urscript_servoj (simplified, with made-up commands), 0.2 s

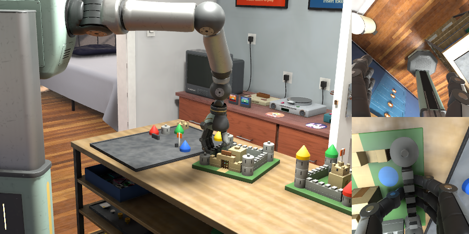R joints 69 100 -109 97 -47 3 26, 266 -611 48, 5 6 -100, 49 87 8, 10, tips 0 -16 144, 23 12 146, 0 12 146, -23 12 146. L joints 143 38 -130 107 -76 36 -120, 499 252 424, 0 0 -100, 0 -100 0, 126, tips 0 76 145, 23 -74 147, 0 -74 147, -23 -74 147. Torso joints 855. Base. Camera -1348 -641 613, 96 10 -26, 11 -99 1
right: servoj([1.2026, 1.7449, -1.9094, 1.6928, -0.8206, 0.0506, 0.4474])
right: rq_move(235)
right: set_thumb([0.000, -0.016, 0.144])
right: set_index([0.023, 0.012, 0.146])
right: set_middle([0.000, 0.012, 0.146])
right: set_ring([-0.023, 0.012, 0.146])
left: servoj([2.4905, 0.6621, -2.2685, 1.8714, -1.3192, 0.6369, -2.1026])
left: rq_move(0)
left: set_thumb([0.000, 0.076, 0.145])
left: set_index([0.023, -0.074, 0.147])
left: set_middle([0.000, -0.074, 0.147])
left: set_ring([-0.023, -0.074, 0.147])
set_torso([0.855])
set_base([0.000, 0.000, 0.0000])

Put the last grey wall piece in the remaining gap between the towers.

right: servoj([1.1930, 1.7310, -1.9235, 1.6801, -0.7962, 0.0532, 0.4498])
right: rq_move(255)
right: set_thumb([0.000, 0.006, 0.134])
right: set_index([0.023, 0.000, 0.141])
right: set_middle([0.000, -0.003, 0.140])
right: set_ring([-0.023, -0.001, 0.140])
left: servoj([2.4899, 0.6605, -2.2680, 1.8706, -1.3191, 0.6374, -2.1018])
set_base([0.000, 0.000, 0.0004])
